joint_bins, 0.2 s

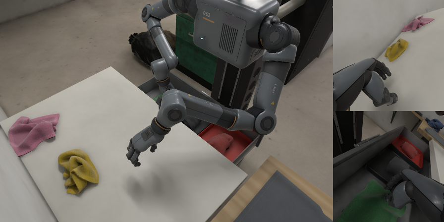R joints -2 62 -55 138 42 -62 -28, 253 -143 44, -3 -26 -97, -3 97 -26, 4, tips 17 41 122, 25 62 125, 6 60 125, -13 55 121. L joints 29 24 -29 105 22 -80 26, 616 98 225, 1 0 -100, -96 29 -1, 50, tips 17 -14 123, 27 -80 125, 6 -80 124, -16 -80 121. Torso joints 637. Base. Camera 872 490 953, -46 -49 -74, -73 69 0

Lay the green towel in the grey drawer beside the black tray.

127 129 129 129 129 131 127 0 128 123 131 128 131 129 128 130 129 128 128 128 128 128 128 128 128 128 128 133 128 128 128 128 128 128 128 128 128 128 128 128 128 128 128 128
